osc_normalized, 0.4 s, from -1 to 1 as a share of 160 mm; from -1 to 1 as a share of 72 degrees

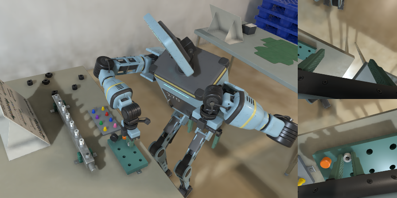R 478 -28 40, -1 0 -100, 28 96 0, 20. L 382 290 257, 0 1 -100, 0 100 1, 110. Base. Camera 1110 589 994, -62 -51 -60, -68 73 8

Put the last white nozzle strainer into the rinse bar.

[0.022, -0.084, 0.345, 0.000, 0.000, 0.000, 0.71, 0.000, 0.000, 0.000, 0.000, 0.000, 0.000, -1.00, 0.000, 0.000, 0.000]
